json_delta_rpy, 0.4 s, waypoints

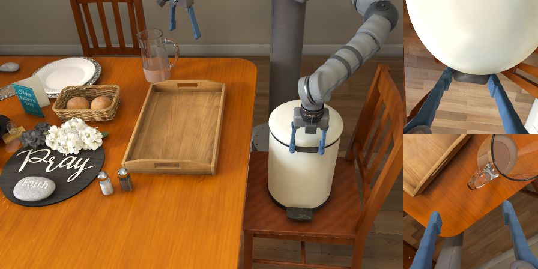R 472 -136 963, 0 0 -100, 17 -99 0, 124. L 532 555 819, -8 -7 -99, -65 76 0, 74. Camera 1326 1117 1743, -43 -61 -66, -77 63 -9

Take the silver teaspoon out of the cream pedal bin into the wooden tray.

{"left": {"position": {"x": -3.4, "y": -2.1, "z": 32.9}, "rotation": {"roll": 1.0, "pitch": -1.1, "yaw": 0.0}, "grip": 0.48}}
